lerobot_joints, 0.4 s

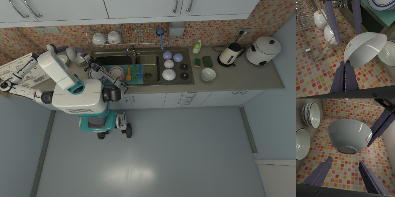R joints 34 6 -49 105 3 -34 117, 565 143 281, 73 69 1, 0 -2 100, 77. L joints 119 77 -109 117 90 -32 91, 566 235 348, 75 -50 -44, -26 38 -89, 4. Torso joints 366. Base. Camera -401 -489 1350, 39 0 -92, -4 -100 -2
{"right_j1.pos": 34.1, "right_j2.pos": 6.3, "right_j3.pos": -48.6, "right_j4.pos": 105.0, "right_j5.pos": 2.6, "right_j6.pos": -33.9, "right_j7.pos": 117.4, "right_grip.pos": 60, "left_j1.pos": 119.2, "left_j2.pos": 76.9, "left_j3.pos": -109.0, "left_j4.pos": 117.0, "left_j5.pos": 90.3, "left_j6.pos": -31.8, "left_j7.pos": 90.8, "left_grip.pos": 3, "t1.pos": 366.5, "forward.pos": 0.0, "left.pos": 0.0, "turn_left.pos": 0.0}

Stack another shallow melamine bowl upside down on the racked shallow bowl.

{"right_j1.pos": 32.0, "right_j2.pos": 0.4, "right_j3.pos": -48.6, "right_j4.pos": 101.7, "right_j5.pos": -1.9, "right_j6.pos": -32.8, "right_j7.pos": 117.3, "right_grip.pos": 60, "left_j1.pos": 119.2, "left_j2.pos": 76.9, "left_j3.pos": -109.0, "left_j4.pos": 117.1, "left_j5.pos": 90.4, "left_j6.pos": -31.8, "left_j7.pos": 90.8, "left_grip.pos": 0, "t1.pos": 366.5, "forward.pos": 0.0, "left.pos": 0.0, "turn_left.pos": 0.0}
